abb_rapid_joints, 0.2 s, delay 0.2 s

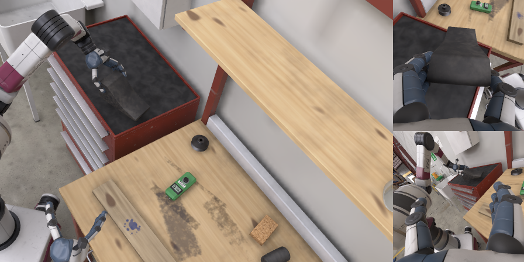R joints 142 47 32 102 33 -67 1, 482 -111 268, -17 98 -7, 90 13 -41, 126, tips 0 -75 145, 23 74 147, 0 74 147, -23 74 147. L joints 149 15 -71 115 80 -81 -53, 404 531 129, 67 -31 -68, -42 -91 0, 94, tips 0 59 145, 23 -53 147, 0 -53 147, -23 -54 147. Torso joints 212. Camera 703 -494 1266, 6 61 -79, 97 14 18
T_ROB_R: MoveAbsJ [141.7,47.2,32.3,102.1,33.1,-66.6,0.7], vmax, fine, tool0;
T_ROB_R: g_MoveTo 126.1;
T_ROB_R: Set_thumb [0.0,-75.3,145.1];
T_ROB_R: Set_index [23.0,73.6,146.7];
T_ROB_R: Set_middle [0.0,73.6,146.7];
T_ROB_R: Set_ring [-23.0,73.6,146.7];
T_ROB_L: MoveAbsJ [148.7,15.0,-70.6,115.2,79.8,-81.0,-53.3], vmax, fine, tool0;
T_ROB_L: g_MoveTo 94.5;
T_ROB_L: Set_thumb [0.0,58.7,145.4];
T_ROB_L: Set_index [23.0,-53.4,147.1];
T_ROB_L: Set_middle [0.0,-53.5,146.7];
T_ROB_L: Set_ring [-23.0,-53.6,146.8];
Set_torso [211.9];

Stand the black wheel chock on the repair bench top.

T_ROB_R: MoveAbsJ [141.8,47.3,32.3,102.1,33.1,-66.7,0.7], vmax, fine, tool0;
T_ROB_L: MoveAbsJ [147.1,4.0,-60.0,119.4,87.6,-76.4,-48.0], vmax, fine, tool0;
T_ROB_L: g_MoveTo 79.5;
T_ROB_L: Set_thumb [0.0,33.0,146.0];
T_ROB_L: Set_index [23.0,-37.6,146.8];
T_ROB_L: Set_middle [0.0,-36.6,146.6];
T_ROB_L: Set_ring [-23.0,-37.7,146.9];
